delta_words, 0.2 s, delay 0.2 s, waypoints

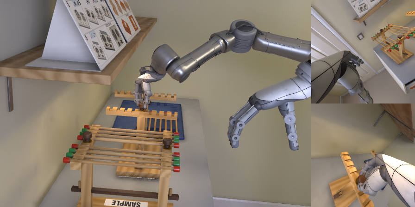R -22 448 1351, 0 100 -1, -52 1 85, 21, tips 16 32 133, 25 70 135, 6 69 135, -11 65 131. L 244 295 698, 0 100 0, 100 0 -7, 104, tips 9 10 133, 25 -112 135, 6 -113 135, -11 -113 131. Base. Camera 755, 2 31 95, 100 -6 0

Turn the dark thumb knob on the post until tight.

R right 1 up 1 away 1 cw 10 close 15t501520493i498485495m501493498r500499500 L away 1 tipaway 0 B500501500
